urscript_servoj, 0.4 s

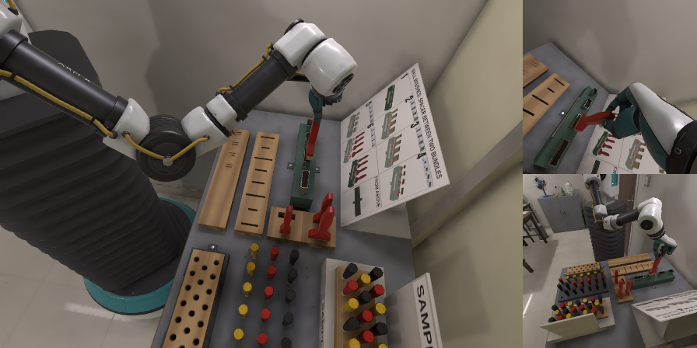R joints 31 26 87 47 -87 -46, 558 -340 218, 10 -10 -99, 68 73 -1, 4, tips 15 34 124, 16 59 125, 7 45 63, -10 43 56, -22 42 51. Torso joints 450. Base. Camera 133 -693 704, 35 47 -81, 83 -56 3
servoj([0.5391, 0.4528, 1.5186, 0.8202, -1.5228, -0.8077])
rq_move(246)
set_thumb([0.015, 0.034, 0.124])
set_index([0.016, 0.059, 0.125])
set_middle([0.007, 0.045, 0.063])
set_ring([-0.010, 0.043, 0.056])
set_little([-0.022, 0.042, 0.051])
set_torso([0.450])
set_base([0.000, 0.000, 0.0000])

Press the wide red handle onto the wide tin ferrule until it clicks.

servoj([0.5346, 0.4583, 1.5237, 0.8247, -1.5218, -0.8036])
rq_move(255)
set_thumb([0.020, 0.073, 0.102])
set_index([0.025, 0.018, 0.100])
set_little([-0.021, 0.041, 0.051])
set_base([0.000, 0.000, -0.0005])
